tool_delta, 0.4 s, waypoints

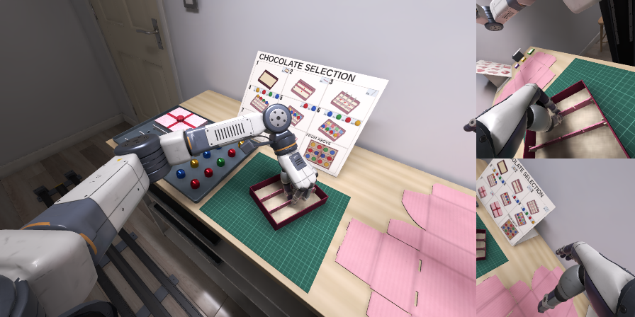R 420 211 245, 0 100 0, 27 0 96, 96, tips 15 -12 123, 21 106 124, 4 106 125, -13 107 122, -28 104 102. L 148 458 310, 6 99 -8, -58 10 81, 0, tips 15 -40 124, 16 -53 126, 6 -44 69, -10 -41 61, -22 -40 55. Base. Head 15 44. Camera 483, 0 70 72, 100 0 0

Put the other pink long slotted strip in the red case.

R500500500 L500500503500500500500t501496499i501503499m500500500r500500500l500500500 B500500500
